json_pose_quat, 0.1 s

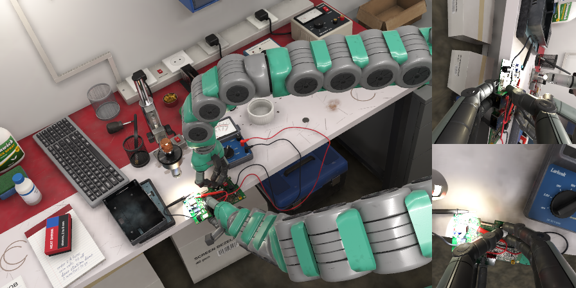R 784 1 30, 0 0 -100, -44 -90 0, 0, tips 0 -10 144, 12 6 146, -12 9 146. L 772 77 6, 73 -41 -54, 48 -27 84, 0, tips 0 10 144, 12 -4 147, -12 -4 147. Camera 350 669 1069, 34 -57 -75, -93 -34 -16
{"right": {"position": [0.784, 0.001, 0.030], "rotation": [0.001, 0.974, -0.228, 0.001], "gripper": 0.000, "thumb": [0.000, -0.010, 0.144], "index": [0.012, 0.006, 0.146], "middle": [-0.012, 0.009, 0.146]}, "left": {"position": [0.772, 0.077, 0.006], "rotation": [0.412, 0.758, 0.444, 0.241], "gripper": 0.000, "thumb": [0.000, 0.010, 0.144], "index": [0.012, -0.004, 0.147], "middle": [-0.012, -0.004, 0.147]}}

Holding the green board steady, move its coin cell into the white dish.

{"right": {"position": [0.784, 0.001, 0.033], "rotation": [0.001, 0.974, -0.228, 0.000], "thumb": [0.000, -0.001, 0.140], "index": [0.012, 0.000, 0.143], "middle": [-0.012, 0.001, 0.142]}, "left": {"position": [0.773, 0.076, 0.005], "rotation": [0.411, 0.759, 0.445, 0.240], "thumb": [0.000, -0.011, 0.132], "index": [0.012, 0.016, 0.136], "middle": [-0.012, 0.015, 0.136]}}
